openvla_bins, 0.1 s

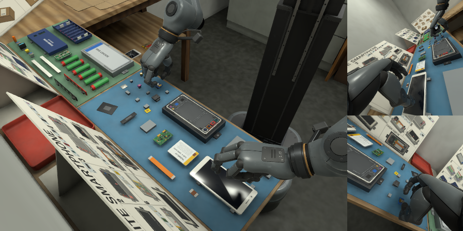R -50 -111 883, 1 68 74, -77 48 -42, 11, tips 17 27 107, 26 65 109, 6 44 75, -13 40 66. L 137 124 602, -33 58 75, 91 39 10, 60, tips 17 -8 124, 27 -84 125, 6 -85 124, -13 -41 67. Camera 604, -1 -67 -74

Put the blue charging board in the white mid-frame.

128 131 131 129 128 129 28 128 128 128 128 128 128 128 128 128 128 128 128 128 128 128 128 128 128 160 128 128 128 128 128 128 128 128 128 128 128 128
